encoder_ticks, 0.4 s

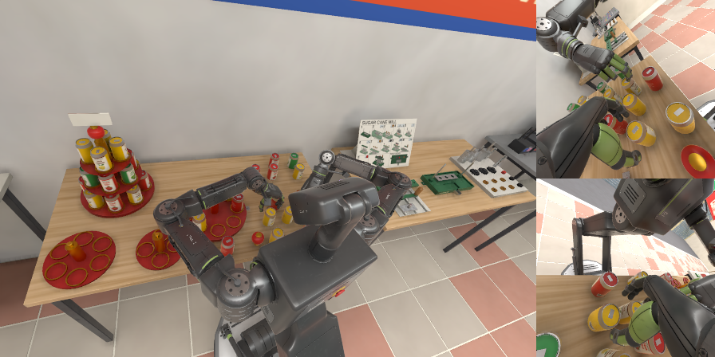R joints 85 78 -87 115 126 -86 -89, 301 -284 127, 1 2 -100, -56 83 1, 64, tips 15 7 125, 24 86 126, 7 86 125, -10 40 66, -22 39 59. L joints 82 16 -83 105 89 -60 -7, 351 -107 133, -1 1 -100, 8 100 1, 63, tips 16 -8 124, 24 -85 125, 6 -86 125, -10 -40 66, -22 -39 59. Torso joints 360. Base. Camera -124 352 972, 53 -46 -71, -50 -85 17
3017,2934,1053,3362,3476,1069,1037,64,15,7,125,24,86,126,7,86,125,-10,40,66,-22,39,59,2981,2230,1106,3246,3055,1360,1971,63,16,-8,124,24,-85,125,6,-86,125,-10,-40,66,-22,-39,59,360,0,0,2048

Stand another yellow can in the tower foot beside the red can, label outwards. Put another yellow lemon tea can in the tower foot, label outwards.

3005,2946,1047,3367,3464,1071,1021,64,15,7,125,24,85,126,7,86,125,-10,40,66,-21,39,59,2965,2193,1091,3216,3030,1374,1969,63,16,-7,124,24,-86,125,6,-86,125,-10,-40,66,-22,-39,59,360,0,0,2048
